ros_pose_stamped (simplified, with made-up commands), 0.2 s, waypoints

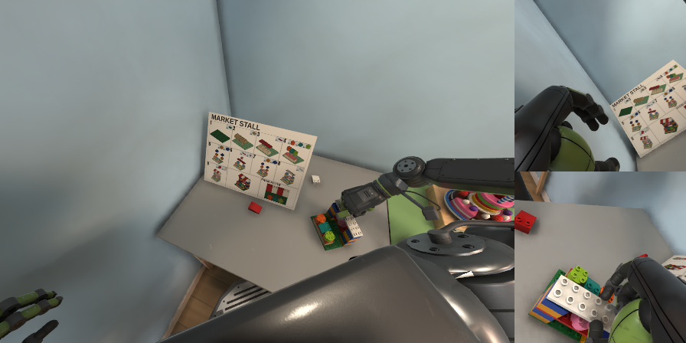R 224 -387 99, 1 1 -100, 12 99 1, 16, tips 17 25 107, 17 67 108, 6 45 63, -10 43 56, -22 42 51. L 197 302 271, 55 -54 -64, -45 46 -77, 42, tips 15 -18 124, 24 -76 126, 6 -75 125, -10 -40 66, -21 -39 59. Base. Head -19 51. Camera 90 -25 636, 60 -21 -77, -32 -95 0
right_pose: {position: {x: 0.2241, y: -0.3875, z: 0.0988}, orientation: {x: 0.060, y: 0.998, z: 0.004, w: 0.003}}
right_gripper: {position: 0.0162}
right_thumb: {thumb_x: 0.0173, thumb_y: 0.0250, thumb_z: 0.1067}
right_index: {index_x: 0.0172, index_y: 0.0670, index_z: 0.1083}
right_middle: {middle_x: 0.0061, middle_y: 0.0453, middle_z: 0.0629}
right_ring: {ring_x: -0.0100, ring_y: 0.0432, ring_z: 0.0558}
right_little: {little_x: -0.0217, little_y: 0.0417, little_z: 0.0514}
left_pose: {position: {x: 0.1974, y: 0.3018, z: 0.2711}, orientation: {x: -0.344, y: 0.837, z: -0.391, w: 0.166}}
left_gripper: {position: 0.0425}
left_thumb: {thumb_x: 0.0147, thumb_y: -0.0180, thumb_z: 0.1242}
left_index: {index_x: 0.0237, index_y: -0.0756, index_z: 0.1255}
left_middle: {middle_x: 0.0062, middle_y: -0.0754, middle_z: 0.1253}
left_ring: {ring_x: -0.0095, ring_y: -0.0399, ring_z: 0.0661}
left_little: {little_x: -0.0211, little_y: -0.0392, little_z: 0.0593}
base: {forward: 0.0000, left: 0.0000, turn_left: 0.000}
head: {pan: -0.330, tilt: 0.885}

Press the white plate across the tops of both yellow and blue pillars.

right_pose: {position: {x: 0.2246, y: -0.3875, z: 0.0964}, orientation: {x: 0.060, y: 0.998, z: 0.003, w: -0.033}}
right_gripper: {position: 0.0006}
right_thumb: {thumb_x: 0.0169, thumb_y: 0.0292, thumb_z: 0.1042}
right_index: {index_x: 0.0183, index_y: 0.0597, index_z: 0.1055}
right_middle: {middle_x: 0.0061, middle_y: 0.0446, middle_z: 0.0625}
right_ring: {ring_x: -0.0103, ring_y: 0.0427, ring_z: 0.0559}
right_little: {little_x: -0.0212, little_y: 0.0412, little_z: 0.0518}
left_pose: {position: {x: 0.1976, y: 0.3016, z: 0.2710}, orientation: {x: -0.344, y: 0.837, z: -0.391, w: 0.166}}
left_thumb: {thumb_x: 0.0147, thumb_y: -0.0181, thumb_z: 0.1242}
left_index: {index_x: 0.0242, index_y: -0.0763, index_z: 0.1255}
left_middle: {middle_x: 0.0061, middle_y: -0.0752, middle_z: 0.1253}
left_ring: {ring_x: -0.0095, ring_y: -0.0399, ring_z: 0.0663}
left_little: {little_x: -0.0208, little_y: -0.0393, little_z: 0.0584}
base: {forward: 0.0000, left: 0.0002, turn_left: 0.000}
